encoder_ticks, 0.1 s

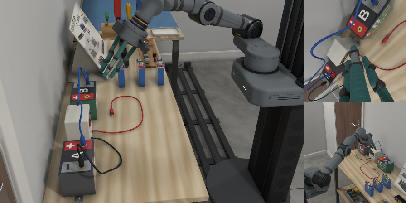R joints 85 -110 59 23 -27 73 20, 690 91 211, 58 16 -80, -15 -94 -30, 32. Torso joints 681. Base. Camera 670 1203 777, -11 -84 -53, -99 13 1
3019,800,2717,2308,1746,2875,2272,32,681,0,0,2048

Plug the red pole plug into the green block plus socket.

3018,799,2717,2308,1743,2876,2274,32,681,0,-36,2048
